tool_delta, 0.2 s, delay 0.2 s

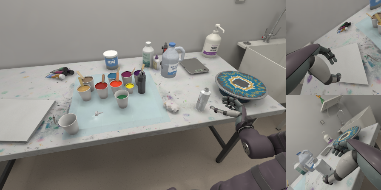R 381 512 518, -56 17 81, 81 -10 58, 80, tips 15 -6 140, 21 89 140, 4 89 140, -13 90 136, -27 93 121. L -620 418 406, 1 100 0, 41 0 -91, 39, tips 15 -15 139, 24 -69 140, 6 -69 140, -9 -32 71, -22 -32 62. Camera 625, 0 66 75, 100 0 0

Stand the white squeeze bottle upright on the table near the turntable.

R502500478500500500501t500500500i500500500m500500500r500500500l500499500 L500500500500500500501t500500500i500500500m500499500r500500500l500500500
